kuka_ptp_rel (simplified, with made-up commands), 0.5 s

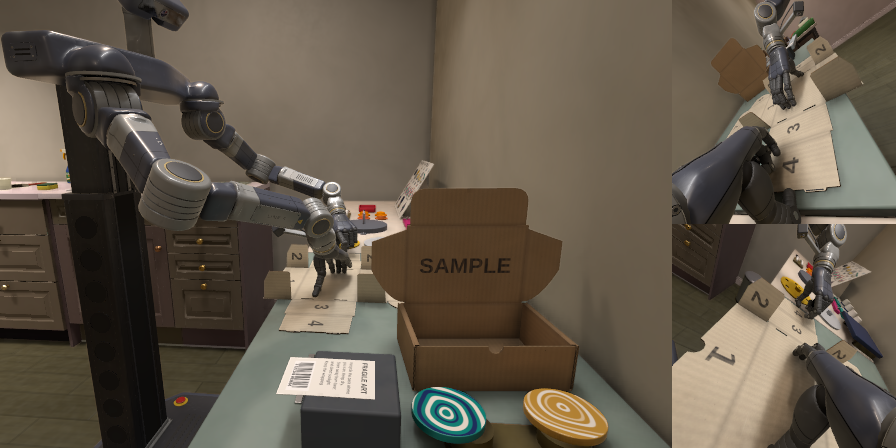R joints 32 60 -99 71 93 -44 -50, 489 -28 -4, 1 1 -100, 17 98 1, 96, tips 15 -37 105, 21 130 107, 5 132 106, -13 131 104, -30 124 85. L joints 63 58 -98 68 113 -53 -82, 503 222 5, 8 -19 -98, -37 91 -20, 31, tips 15 -15 107, 16 -78 107, 6 -44 75, -10 -40 66, -21 -40 59. Torso joints 605. Base. Camera 614 -932 357, -11 97 -21, 99 11 -1

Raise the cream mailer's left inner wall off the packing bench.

R: PTP_REL {A1 -0.01, A2 -0.07, A3 -0.01, A4 -0.05, A5 -0.01, A6 0.03, A7 -0.05}
R: SET_thumb({thumb_x -0.5, thumb_y 1.2, thumb_z 1.4})
R: SET_middle({middle_x 0.0, middle_y -2.0, middle_z 2.2})
L: PTP_REL {A1 1.42, A2 1.57, A3 1.42, A4 5.13, A5 0.62, A6 -0.33, A7 3.58}
L: GRIP(29.2)
